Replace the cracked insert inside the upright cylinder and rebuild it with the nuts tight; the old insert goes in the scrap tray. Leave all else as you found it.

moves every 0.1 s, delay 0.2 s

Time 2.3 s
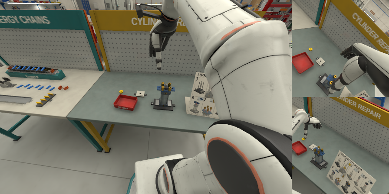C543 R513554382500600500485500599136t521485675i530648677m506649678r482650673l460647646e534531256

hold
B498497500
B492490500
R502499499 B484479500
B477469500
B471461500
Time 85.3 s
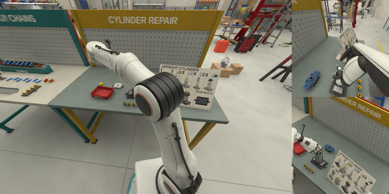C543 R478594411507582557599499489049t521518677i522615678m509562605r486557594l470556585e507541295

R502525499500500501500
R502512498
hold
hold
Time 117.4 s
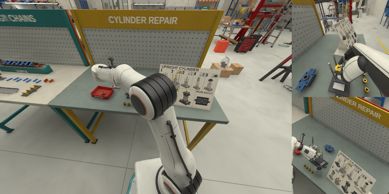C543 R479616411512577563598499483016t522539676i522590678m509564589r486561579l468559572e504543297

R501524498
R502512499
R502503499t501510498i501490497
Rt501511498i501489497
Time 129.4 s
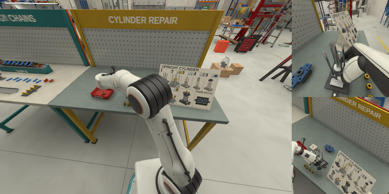C543 R479628410512577563599499483025t521535676i521598678m509564589r485561580l469560572e502545299

Rt500499500i500502500
Rt500498500i500502500
Rt500492500i500509500m500498506r500499502l501497503
Rt500487500i500513500m500497510r500497509l500498504
Ri500512500m500498512r500499507l501497508
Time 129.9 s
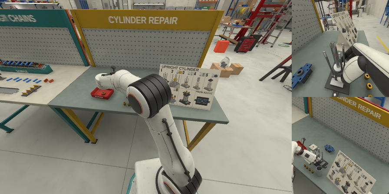C543 R479628410512577563599499483030t521532676i521601678m509564589r485561580l469560572e502545299

R502499499m500500509r500499504l500500505
Rm500500506r500500503l501500503
R501497498m500500504r500500503l501500502
R500490491r500500503l501500502
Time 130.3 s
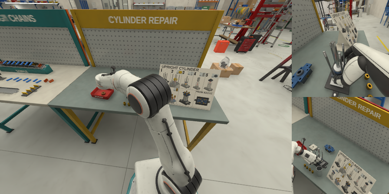C543 R479628410512577563599499483047t521519676i521614678m509562601r486559587l469556579e502545299

R499480483r500500503l500500502
R498471476r500500503l500500502
R499468471
R508471466499500501500r500499502l501499502
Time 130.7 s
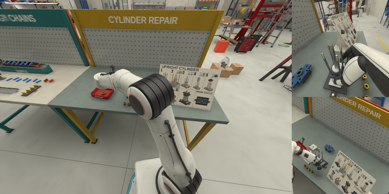C543 R478624407512577563599499483048t521518676i521615678m509562605r486558591l469557582e503543296

R520476462498499501500
R531484461497499500500
R537493462496499500500
R540502467496499500500
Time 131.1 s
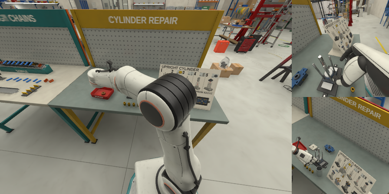C543 R481612393510578562599500485049t521518676i521615678m509562605r486557593l470556584e513536284

R540507473496499500500
R532512483496499500500
R520513493497500500500
R510509499
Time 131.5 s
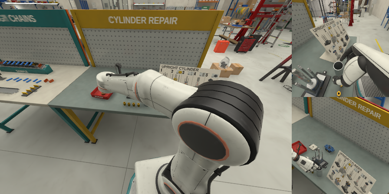C543 R497612378507581559599500488049t521518676i521615678m509562605r486557594l470556584e528531270

hold
hold
hold
hold
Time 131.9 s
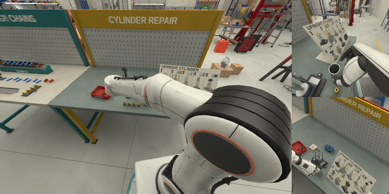C543 R502616376507582557599500488049t521518676i521615678m509562605r486557594l470556584e530531267

hold
R501505503
R501510507
R502512509
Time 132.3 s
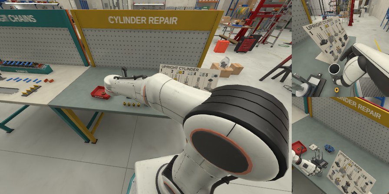C543 R502616377507582557599500488049t521518676i521615678m509562605r486557594l470556584e529531268

R502511509500499500500t500503501i500497500
R501510508t500509501i500491500
R501509506t500512500i500488500
R501505503t500511500i500487500
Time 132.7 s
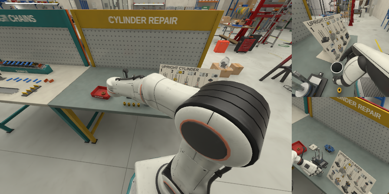C543 R503622381507582557599499488044t521522677i521612678m509562605r486557594l470556584e526532272

R501502501499500500500t501502499i501496499
Rt501508498i501491498m500500498r500500498l501500498
R501499499500500500500t502518496i503482496m500499495r500500496l501500496
R501499499t502524495i503477495r500500496
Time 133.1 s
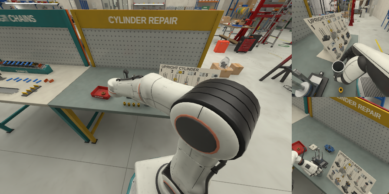C543 R503623382507583556599499488033t521528677i521603678m509561605r486557594l470556584e526532273

Rm500500495r500500496l501501496
Rt502525495i502476495m500500495r500500496l501501496
Rr500501496
R501497500m500500496r500501496l500501497
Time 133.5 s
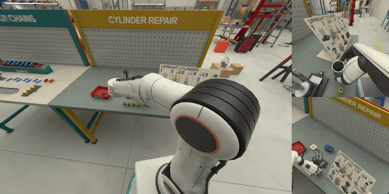C543 R503623382507582556599499488030t521530676i522601678m509561599r486557589l470556579e526532273

R501488500i503476494m500500496r500501496l500501497
R500478500
R499466501m500501496r500501496l500501497
R498458504
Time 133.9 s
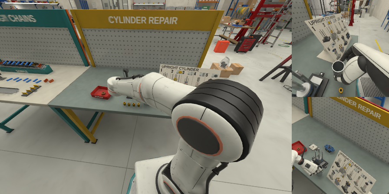C543 R503620382507582556599499488029t521531676i521601678m509561593r486558584l470558575e526532272

R495452507
R492451510m500502498r499502499l500501499
R489451514
R486453517
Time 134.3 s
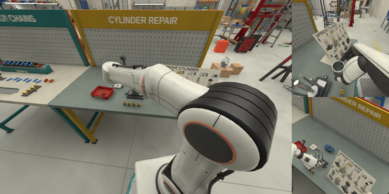C543 R501601384507583556599499488030t521531676i521601678m509562590r486559581l469559573e528531270

R484455520r500502499
R482457523
R480459526
R478461527
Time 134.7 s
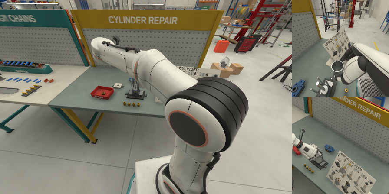C543 R494581392507583555599499488030t521531676i521601678m509564589r486561580l469559572e524532275

R476465529
R476471529
R480483525
R485495519
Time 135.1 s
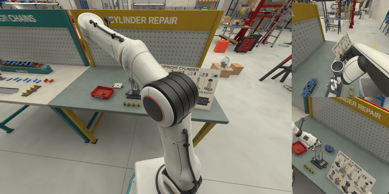C543 R484565404508583555599499488030t521531676i521601678m509564589r486561579l469559572e512537289

R492511511
R498523503
R501525500
R501521499
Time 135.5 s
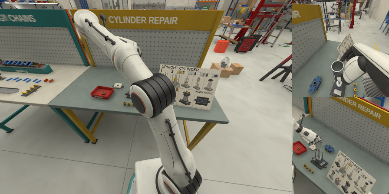C543 R478567411508583555599499488030t521531676i521601678m509564589r486561579l469559572e504544298

R501512498
R502503498
hold
hold
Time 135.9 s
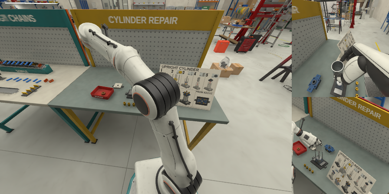C543 R478575411508582556599499488030t521531676i521601678m509564589r486561579l469559572e506542296

hold
R501499497502500500500
R501499496503500500500
R500498495504500500500
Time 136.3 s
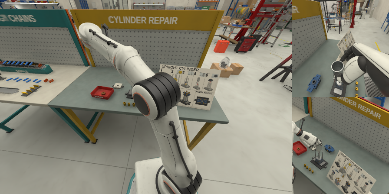C543 R478575411507582556599499488030t521531676i521601678m509564589r486561579l469559572e506542296

R501498496503500500500
R501498497502500500500
hold
hold
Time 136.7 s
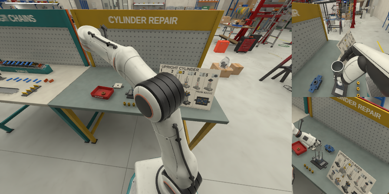C543 R478574410508579560599499488030t521531676i521601678m509564589r486561579l469559572e507540293

Rt501524494
hold
hold
R502500499
R502501499501500500500
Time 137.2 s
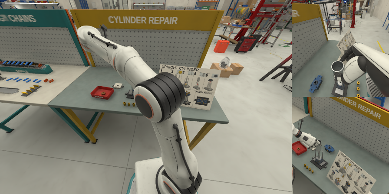C543 R478574409508579561599499488030t521531676i521601678m509564589r486561579l469559572e508540293

R502503499
R501504498
R501505499
R501505499
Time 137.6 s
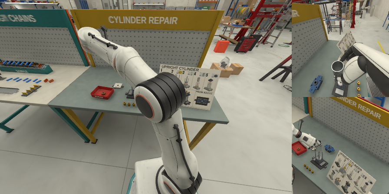C543 R478575410508579561599499488030t520532676i521601678m509564589r486561579l469559572e508540293

hold
hold
hold
R502499499
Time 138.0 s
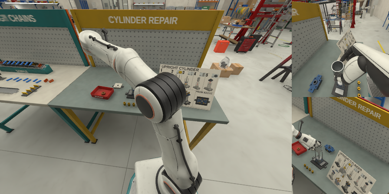C543 R478578410508579561599499488030t520532676i521601678m509564589r486561579l469559572e508540293

hold
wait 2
R501510499
R501522499
R501529499
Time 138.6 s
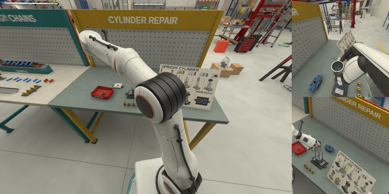C543 R478580410508579561599500488030t520532676i521601678m509564589r486561579l469559572e508540292

R501531498
R502534498
R502533499
R502527499
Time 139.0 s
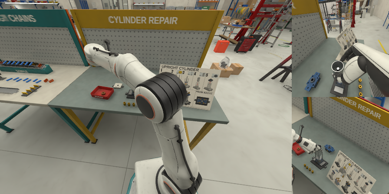C543 R478592409508579561599499488030t520532676i521601678m509564589r486561579l469559572e508540292

R501522498
R501517498
R501516499
R502516499
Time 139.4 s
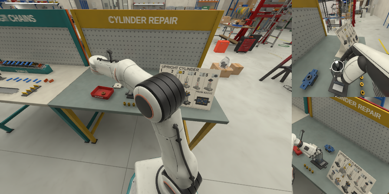C543 R478604409508579561599499488030t520532676i521601678m509564589r486561579l469559572e507540293

R502514499t502518497i503482496
R501512498t501506499i501494499
R501509499t500499500i500501500
Rt500499500
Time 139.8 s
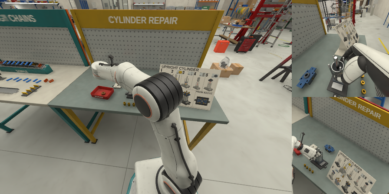C543 R478611409508579561599499488030t520531676i521601678m509564589r486561579l469559572e507541294

R502500499t500498500i500502500
Rt500498500i500502500
Rt500495500i500505500m500499503r500499502l500499502
R501499499t501490500i500510500m500499508r500500505
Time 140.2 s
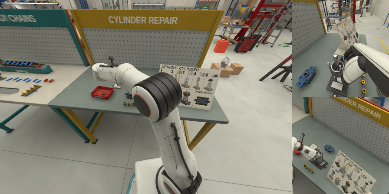C543 R478613409508579561599499488034t520529676i521603678m509564589r486561579l469559572e506541294

Ri500509500m500497511r500497508l501497507
Rt501494500m500498510r500499504l501499504
Rm499500508r500496506l501498507
R501497499m499501505r500498507l501499506
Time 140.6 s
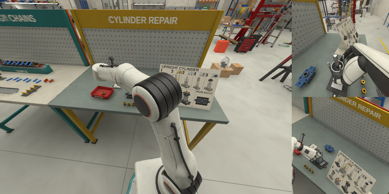C543 R478613409508579561599499488046t521520676i521613678m509561598r486559586l469557577e506541294

R501487499m500501503
R501475499m500500502r500500503
R501462499r500500501l500500501
R502456500500499500500
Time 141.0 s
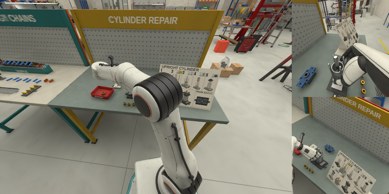C543 R478610409508579561599499488048t521518676i521614678m509562605r486557593l470556584e507541294

R503457504499496499500
R503467510498492498500
R503481515498488498500
R503493518498484498500
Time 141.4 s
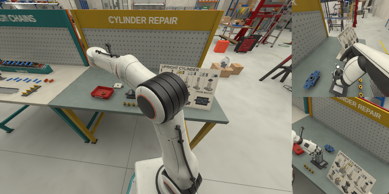C543 R478591411505580560600498495048t521518676i521614678m509562605r486557593l469556584e509539292

R504500519498483498500
R504504520498483497500
R504507520498482497500
R504509520497482498500t500498500i500503500
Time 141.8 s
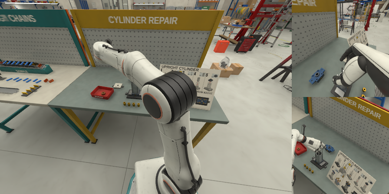C543 R479590419495582556599495516048t521518676i521614678m509562605r486557593l469556584e512538291

R504510519497483498500t500496500i500504500
R503512520497483498500
R503513520498482498500t500498500
R503514520498482498500
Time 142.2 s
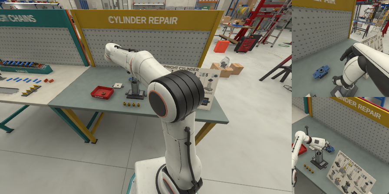C543 R479595428485586549591493541052t521516676i521617678m509562606r486557593l469556584e516537291

R503515520497483498500
R503516521497483498500
R502517521497482498500
R502517520498483498500t500498500i500502500
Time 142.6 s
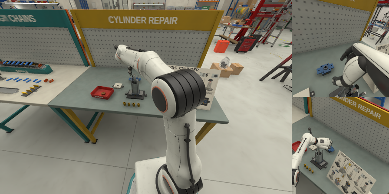C543 R479602436476589539577493564054t521515676i521618678m509562606r486557593l469556584e518538294

R502517520498483498500
R502517521498483499500
R502518522498483499500
R501519521498483498500
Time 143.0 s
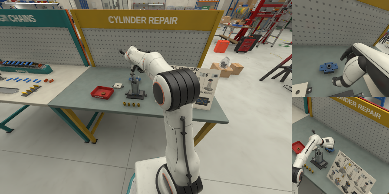C543 R480610445471592527557494582056t521513676i521619678m509562606r486557593l469556584e519540301

R501521521498483498500
R500522522498483498500
R500522521497484499500
R499522519498485499500
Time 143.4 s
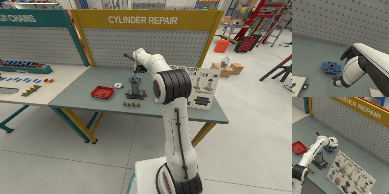C543 R480619454469594514533497594056t521513676i521620678m509562606r486557593l469556584e520546311

R498521515499488499500
R497517510499492500500
R498509505
hold
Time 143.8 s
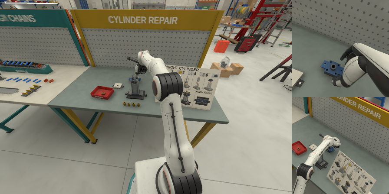C543 R478628461470595504513500599056t521513676i521620678m509562606r486557593l469556584e520555323

R500499499
hold
hold
hold
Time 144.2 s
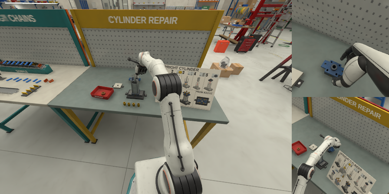C543 R478630462470595503512500599056t521513676i521620678m509562606r486557593l469556584e520558325

R498505500
R494511500
R492515500
R493513500501501500500t500504500i500497500
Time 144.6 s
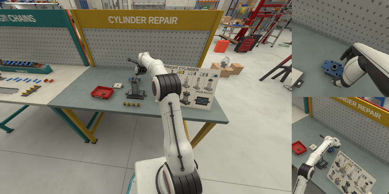C543 R477632462470595503512500599056t521513676i521620678m509562606r486557593l469556584e520558326

R494512500t500509500i500492500
R494511500500501500500t500513500i500488500
R497506500t500511500i500488500
Rt500510500i500488500
